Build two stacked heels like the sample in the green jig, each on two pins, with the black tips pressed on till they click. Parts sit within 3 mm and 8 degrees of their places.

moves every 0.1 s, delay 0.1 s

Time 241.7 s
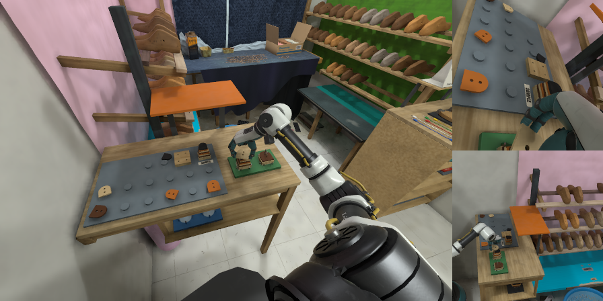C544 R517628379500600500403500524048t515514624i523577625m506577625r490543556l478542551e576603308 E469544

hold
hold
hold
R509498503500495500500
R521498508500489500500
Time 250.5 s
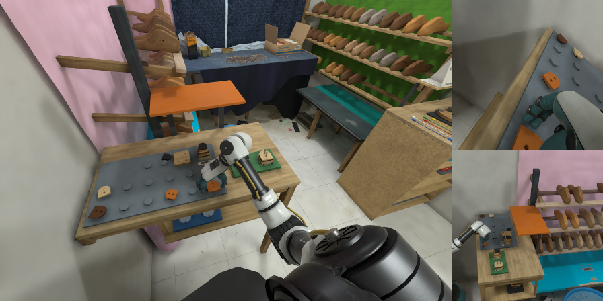C544 R488648354500600500403500474063t515508624i523586626m506585625r490540566l478539559e543625296 E469544

Rt500506500i500495500m500494500
Rt500512500i500489500m500488500
Rt500511500i500489500m500488500
Rt500509500i500494500m500495500
Rt500501500i500499500m500499500
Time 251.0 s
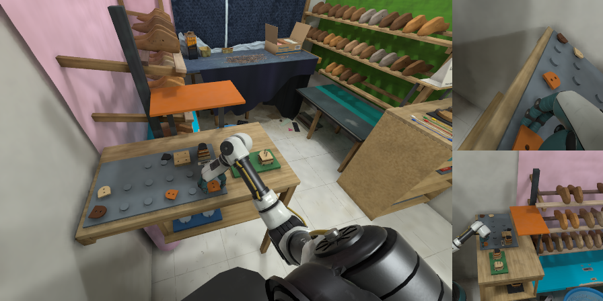C544 R488648354500600501403500474046t515515625i524576626m506576626r490540566l478539559e543625296 E469544

Rt501505499i500498499m500497499r500500499l501500499
Rt501510498i500496499m500495498r500500497l501501497
Rt501512498i500495499m500494498
Rt501513498i499494499m500493498r500500497l501501497
Rr500500497
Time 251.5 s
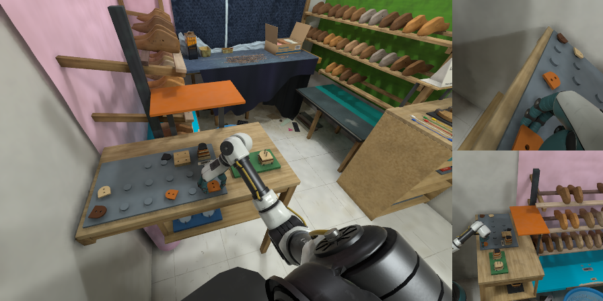C544 R488648354500600501403501474045t515516624i524576625m507576625r490540562l479540556e543625296 E469544

Rl500500498
Rr500500497l500500498
hold
Rr500501497l500501498
R499492499
R499481499
R500467499t500512499r500501498l500501499
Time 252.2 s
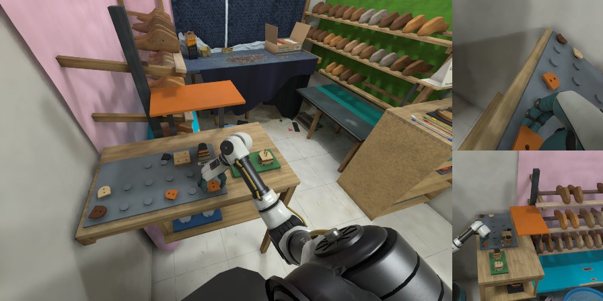C544 R488645354500600501403500474045t515516624i523576625m507576625r490541558l478541552e543625297 E469544

R500455500
R508454505
R522463514t500512498r500502499
R536479523
R544490528
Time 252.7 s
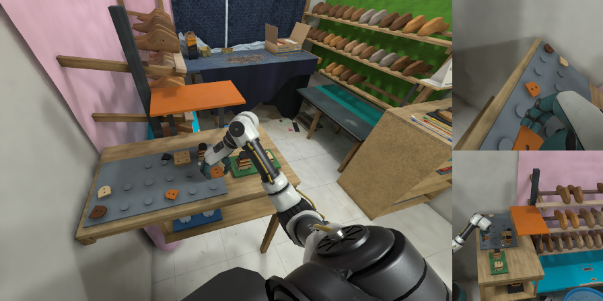C544 R496628359501600501403501474045t515516624i523576625m507576625r490543556l478542551e554615308 E469544

R546497529
R545498528
R544498529
R544498529
R544498529
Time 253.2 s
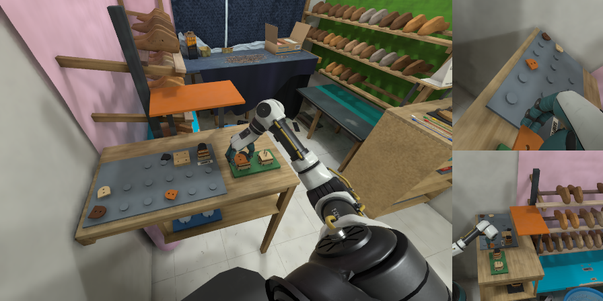C544 R519627374500600500403500474045t515516624i523576625m507576625r490543556l478542551e570602313 E469544

R546498529
R544499528
R542499526
R536498522
R527498517
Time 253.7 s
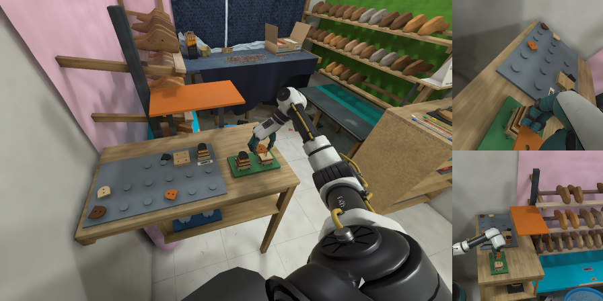C544 R541627388500600500403500474045t515516624i523576625m507576625r490543556l478542551e570592320 E469544

R516498510
hold
hold
R499498497501500499500
hold
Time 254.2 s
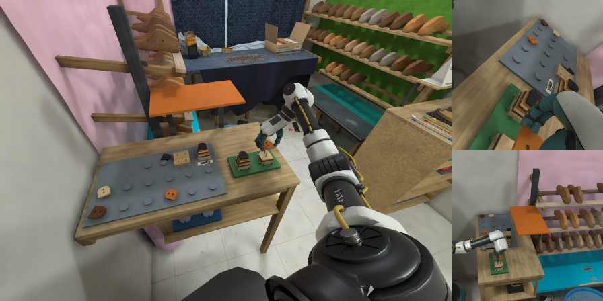C544 R545627391500600501403501474045t515516624i523576625m507576625r490543556l478542551e568591322 E469544

R500498498
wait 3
R500498498
hold
hold
R500506498
R500514498
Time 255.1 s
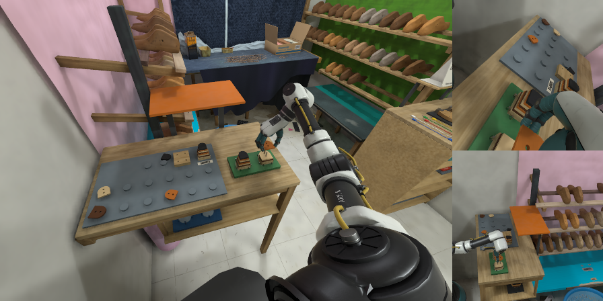C544 R546628391501600501403501474045t515516624i523576625m507576625r490543556l478542551e569591322 E469544

R499516497
R499511498
R499508498
R499507498
hold
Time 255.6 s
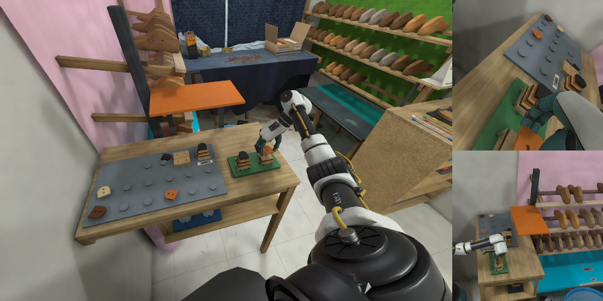C544 R546635391501600501403501474045t515516624i523576625m507576625r490543556l478542551e567593321 E469544

R500500498
hold
hold
R500503498
R500509498
R499511498
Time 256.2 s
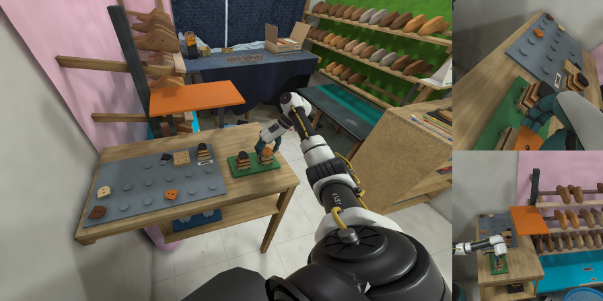C544 R546638391501600501403501474045t515516624i523576625m507576625r490543556l478542551e567594321 E469544

R499508499t501509499i500496500m499495499
R499504498t500503500i500499500m500498500
Rt500499500i500501500m500501500
R500499498t500497500i500503500m500504500
Rt500496500i500505500m500506500
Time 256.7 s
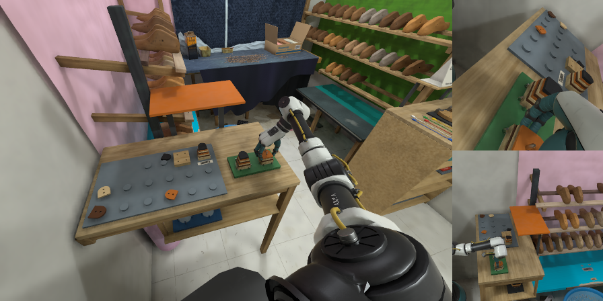C544 R546640391501600501403501474048t515514625i523577625m506577625r490543556l478542551e566594321 E469544

Rt500494500i500508500m500508500r500498504l501498502
Rt500496500i500505500m500505500l500499503
Rr500498507l500498506
Rr500500504
Rt500501500r500500504l500500503
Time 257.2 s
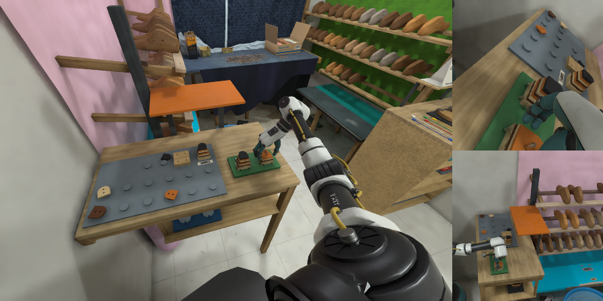C544 R546641391501600501403501474060t515509625i523584625m506584625r490541562l478539557e566594321 E469544

Rl501500502
Rr500500502
hold
Rr500499501l500500501
R499491498
R499479498r500499501
R493470497500505500500
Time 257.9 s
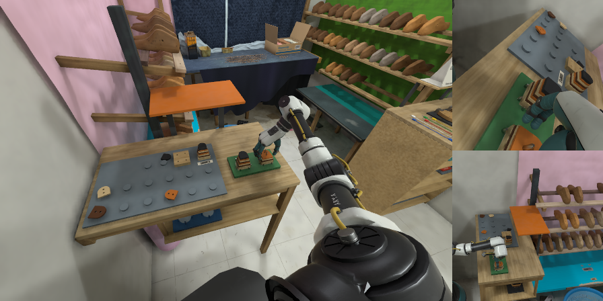C544 R546637391501600501403501474059t515510625i523584625m506584625r490540566l479539560e567594321 E469544

R480468493500512500500
R464476489500521500500
R452487486500528500500
R444496484499532501500
R442499484499534501500
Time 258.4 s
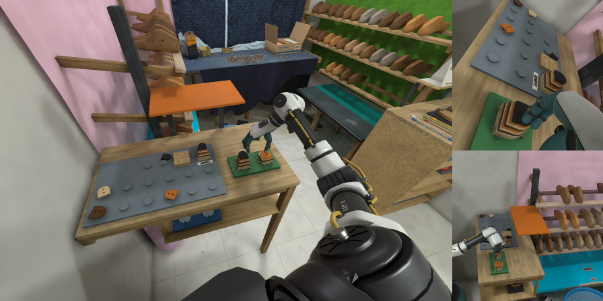C544 R527628386502600500401502511059t515510625i523584625m506584625r490540566l479539560e574598313 E469544

R441499484500534501500
R443499485501533501500
R446499486501532501500
R451499487500529501500
R461498489500523500500
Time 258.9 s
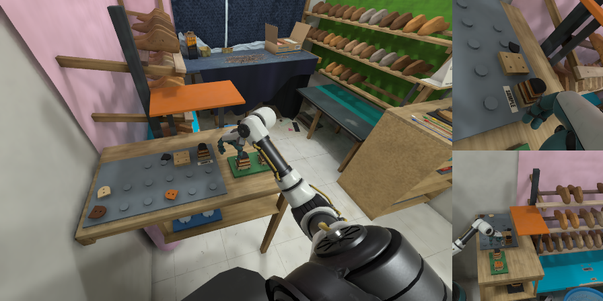C544 R500628380500600500422500563059t515510625i523584625m506584625r490540566l479539560e552618304 E469544

R472498492500517500500
R484498495500510499500
hold
R499499499
R500499499500500500500
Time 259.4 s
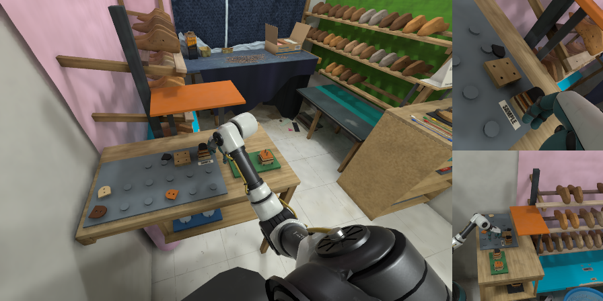C544 R493628378500600500434500575059t515510625i523584625m506584625r490540566l479539560e537623301 E469544

hold
hold
hold
hold
hold
R499499500
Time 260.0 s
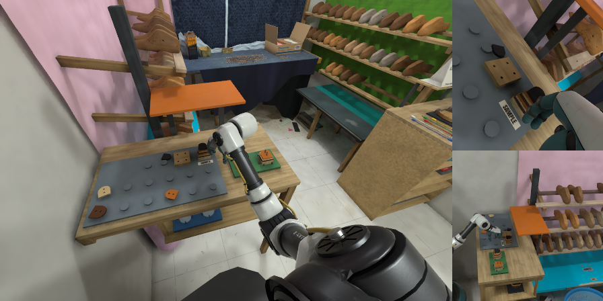C544 R493628378500600499434500575059t515510625i523584625m506584625r490540566l479539560e537623301 E469544

hold
hold
hold
B500500502
R500498498 B500500510
B500500522
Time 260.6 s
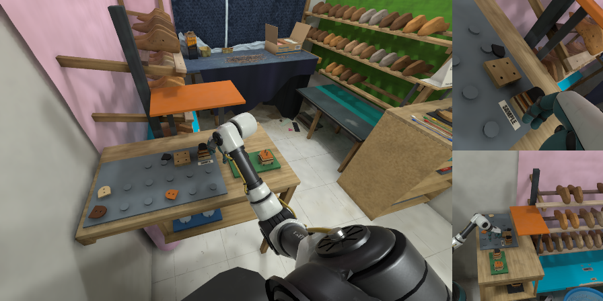C544 R493628378500600499434500575059t515510625i523584625m506584625r490540566l479539560e536623301 E469544

B500500534
B500500545
B500500554
B500500563
B500500571
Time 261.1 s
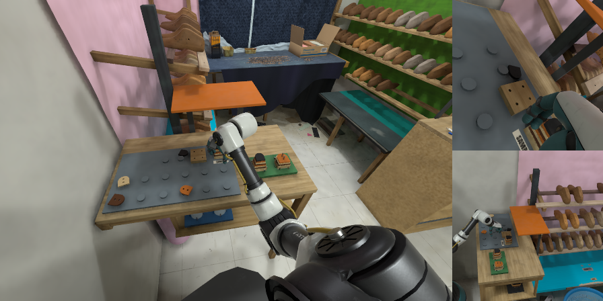C544 R493628378500600499434500575059t515510625i523584625m506584625r490540566l479539560e535623302 E469544

B500500576
B500500580
B500500582
B500500583
B500500579
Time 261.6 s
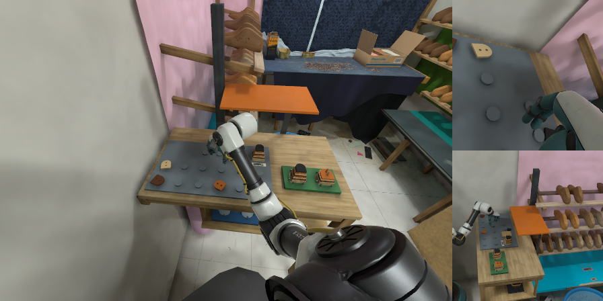C544 R493628378500600499434501575059t515510625i523584625m506584625r490540566l479539560e534623302 E469544

B500500575
B500500571
B500500565
B500500555
B500500545
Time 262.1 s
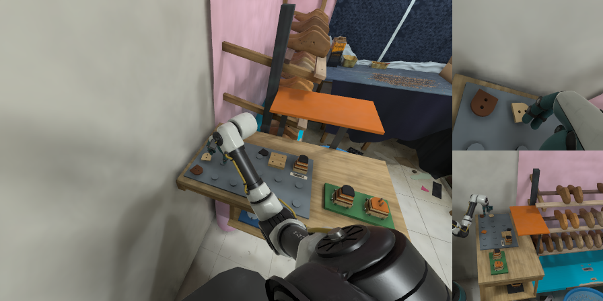C544 R493628378500600499434501575059t515510625i523584625m506584625r490540566l479539560e535623301 E469544

B500500535
B500500523
B500500511
hold
hold
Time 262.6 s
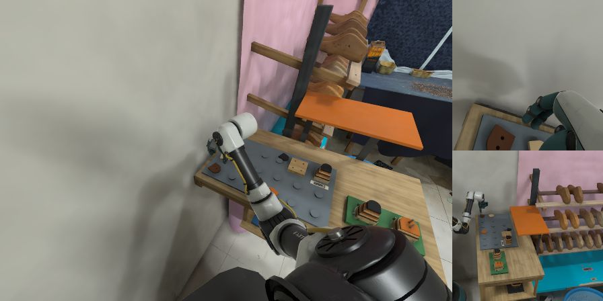C544 R493628378500600499434501575059t515510625i523584625m506584625r490540566l479539560e537623301 E469544

R497507500 B500500500
R494517501
R491527502
R490531502
R492529502501500500500
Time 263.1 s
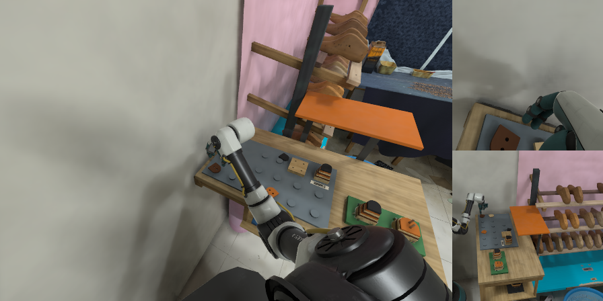C544 R490637379500600499434501575059t515510625i523584625m506584625r490540566l479539560e534625297 E469544

R495524501
R498519500
R499515498
R499508498
hold
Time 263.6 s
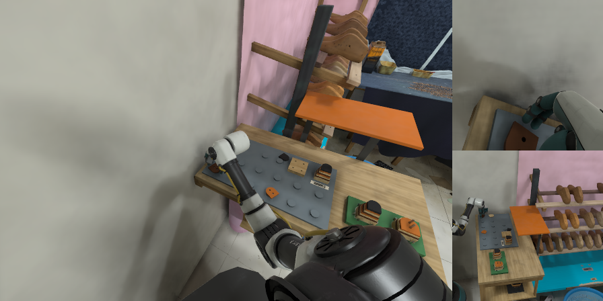C544 R489648380500600500434500575059t515510625i523584625m506584625r490540566l479539560e533627294 E469544

hold
Rt500506500i500494500m500494500
Rt500512500i500488500m500488500
Rt500511500i500489500m500488500
Rt500503500i500499500m500499500r500500499
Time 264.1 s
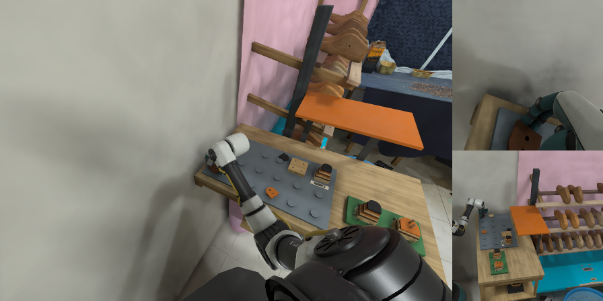C544 R489648380500600500434500575047t515515625i524577626m506577626r490540566l479539560e533627293 E469544

Rt501508499i500500499m500500499r500500498l500500498
Rt501512498i499498499m500498498r500500497l501500497
Ri499496499r500500497
Rt501511498i499492499m500493498r500500497l501501497
Rm500492499r500500497
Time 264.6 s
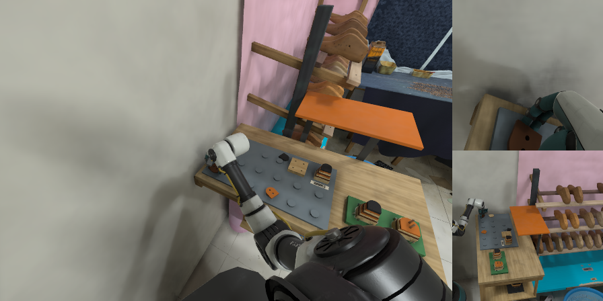C544 R489648380500600500434500575046t515517624i523578625m506578625r491540563l479539557e533627293 E469544

Rr500500497l500500498
Rm500494499r500500497l500500498
hold
R500493499t500512498i500494500r499501498l500501498
R500485499
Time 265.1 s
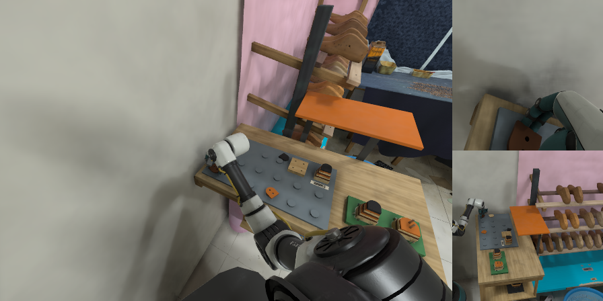C544 R489648380500600500434500575046t515516624i523577625m507577625r491540559l479540553e533627294 E469544

R506482501500496500500
R517487504500489500500r500501499l500501498
R529492508500482500500
R537497509500478500500
R540498510500475500500r500501499
